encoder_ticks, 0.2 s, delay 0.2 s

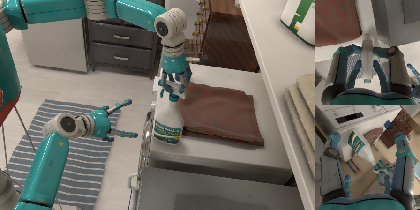R joints 62 20 -69 107 16 -55 57, 458 119 1021, 58 67 -47, 31 35 88, 126, tips 0 -73 123, 72 0 123, 0 73 123, -72 0 123. L joints 88 44 -68 65 -94 85 -19, 626 218 1111, 24 -5 -97, 50 -85 17, 30, tips 0 21 122, 22 0 122, 0 -22 122, -22 0 122. Torso joints 507. Camera 562 -450 1660, 1 72 -69, 99 9 11
2753,2281,1262,3262,2235,1424,2698,126,0,-73,123,72,0,123,0,73,123,-72,0,123,3053,2548,1279,2786,982,3015,1827,30,0,21,122,22,0,122,0,-22,122,-22,0,122,507

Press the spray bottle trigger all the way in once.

2754,2280,1262,3260,2236,1424,2698,126,0,-73,123,72,0,123,0,73,123,-72,0,123,3052,2545,1278,2782,984,3018,1826,33,0,24,122,24,0,122,0,-24,122,-24,0,122,507
